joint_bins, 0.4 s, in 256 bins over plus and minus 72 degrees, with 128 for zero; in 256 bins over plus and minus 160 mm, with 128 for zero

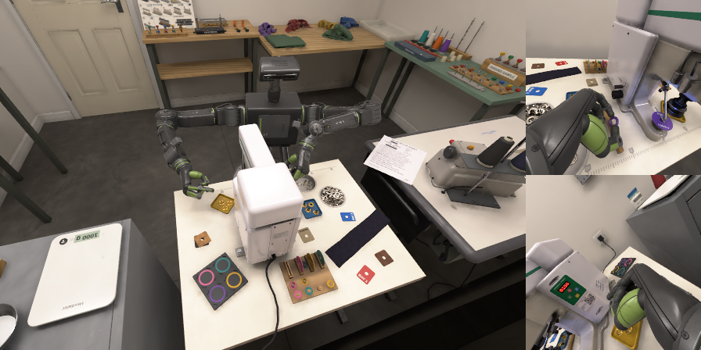R joints 115 75 -108 97 135 -17 46, 579 -288 860, 35 92 -17, 94 -35 0, 0, tips 21 44 80, 17 48 125, 6 44 74, -10 40 66, -22 39 60. L joints 125 36 -103 112 73 -48 118, 501 -15 831, 13 -70 -70, -98 -18 -1, 7, tips 17 -30 107, 18 -61 108, 6 -43 70, -10 -41 62, -22 -40 57. Torso joints 53. Base. Camera 1119 -178 1515, -67 9 -73, 9 100 4

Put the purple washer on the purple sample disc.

128 128 128 128 128 128 128 0 128 128 128 128 128 128 128 128 128 128 128 128 128 128 128 125 110 132 127 110 123 157 12 128 128 128 128 128 128 128 128 128 128 128 128 128 128 128 128 128 128 128
